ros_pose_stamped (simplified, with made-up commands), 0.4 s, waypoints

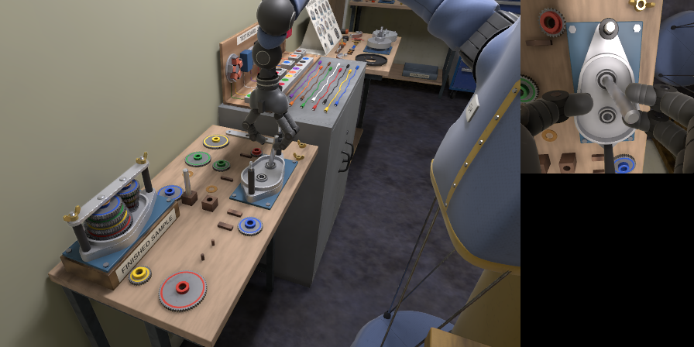R 611 -178 106, -5 2 -100, -96 29 5, 32, tips 0 -26 158, 15 28 160, -15 28 160. Base. Camera 468 725 656, 15 -80 -58, -98 -19 0
pose: {position: {x: 0.6114, y: -0.1775, z: 0.1063}, orientation: {x: 0.597, y: -0.802, z: -0.020, w: 0.014}}
gripper: {position: 0.0318}
thumb: {thumb_x: 0.0000, thumb_y: -0.0265, thumb_z: 0.1585}
index: {index_x: 0.0152, index_y: 0.0280, index_z: 0.1603}
middle: {middle_x: -0.0152, middle_y: 0.0277, middle_z: 0.1601}
base: {forward: 0.0000, left: 0.0000, turn_left: 0.000}

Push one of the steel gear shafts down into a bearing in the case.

pose: {position: {x: 0.6120, y: -0.1777, z: 0.1145}, orientation: {x: 0.597, y: -0.802, z: -0.020, w: 0.013}}
gripper: {position: 0.0313}
thumb: {thumb_x: 0.0000, thumb_y: -0.0267, thumb_z: 0.1585}
index: {index_x: 0.0152, index_y: 0.0264, index_z: 0.1602}
middle: {middle_x: -0.0152, middle_y: 0.0263, middle_z: 0.1601}
base: {forward: -0.0001, left: 0.0000, turn_left: 0.000}
